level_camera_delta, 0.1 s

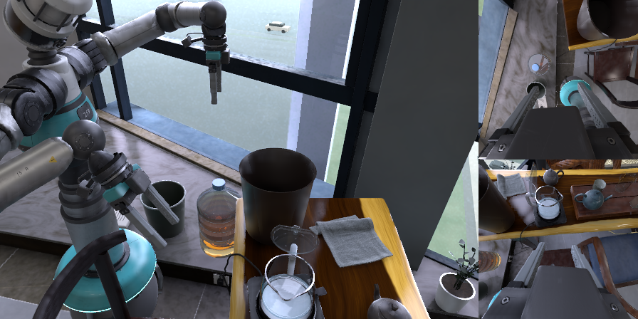R -142 505 497, 55 83 -12, -22 0 -98, 55. L -68 439 1001, 0 100 0, -9 0 -100, 80. Camera 780, 0 56 83, 100 0 0

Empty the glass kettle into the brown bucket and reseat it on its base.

R519529521493504486497 L493499532500500500500
